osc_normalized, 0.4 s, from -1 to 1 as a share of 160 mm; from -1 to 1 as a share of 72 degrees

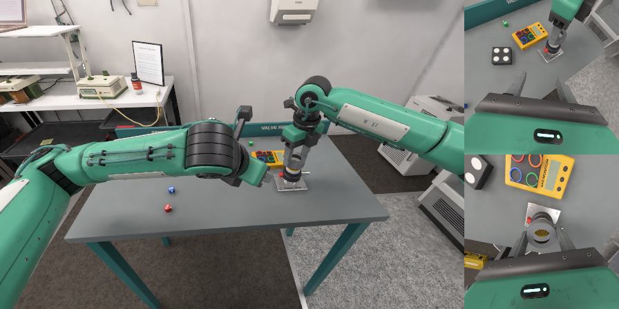R 598 -204 108, 0 1 -100, 47 -88 -1, 59. L 485 -62 169, 52 -43 -74, -64 -77 0, 64. Camera 141 -2 509, 77 -1 -64, -1 -100 0

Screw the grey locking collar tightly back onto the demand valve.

[0.000, -0.001, -0.071, 0.000, 0.000, 0.000, 0.12, 0.000, -0.003, 0.000, 0.000, 0.000, 0.000, -0.16]
